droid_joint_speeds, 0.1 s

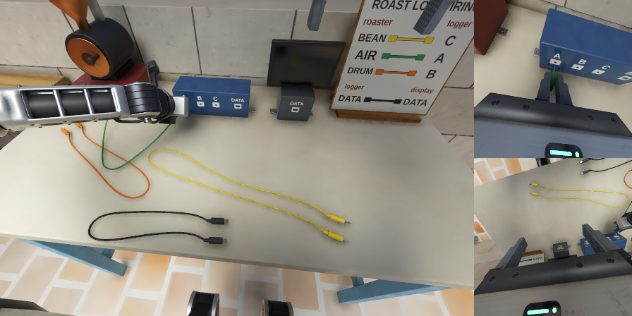R joints 142 29 -110 92 -45 97 -122, 386 -116 348, 0 0 -100, 0 100 0, 110. L joints 82 50 -100 102 -149 53 77, 593 225 56, 77 0 -64, 0 -100 0, 11. Torso joints 394. Base. Head 5 50. Camera 117 7 413, 64 6 -77, 10 -100 0

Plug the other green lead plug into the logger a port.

[0.00, 0.00, 0.00, 0.00, 0.00, 0.00, 0.00, 0.00, -0.01, -0.06, 0.01, -0.10, 0.03, -0.04, -0.03, 1.00, 0.000, 0.000, 0.000, 0.00, 0.00, 0.00]
